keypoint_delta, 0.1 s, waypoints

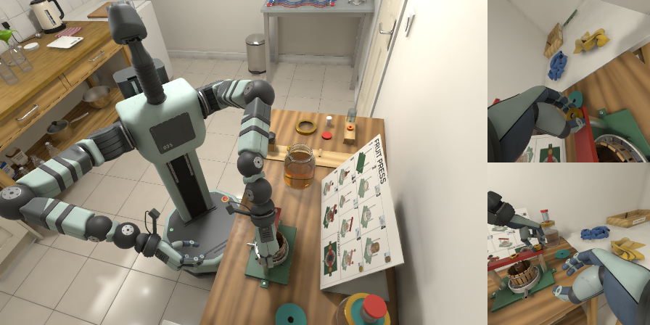R -206 743 344, 73 56 39, 47 1 -88, 30, tips 12 18 104, 20 61 106, 5 61 105, -8 34 55. L -17 753 327, 0 100 1, -16 -1 99, 20, tips 19 -23 104, 18 -56 105, 4 -55 104, -8 -36 47. Base. Camera 894, -7 74 67, 99 10 0

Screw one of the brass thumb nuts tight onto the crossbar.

R500501499497499505501499497t500500500i500500500m500500500r500500500 L498500499508500488495500515t491468485i499518493m500513493r500500500 B500500500
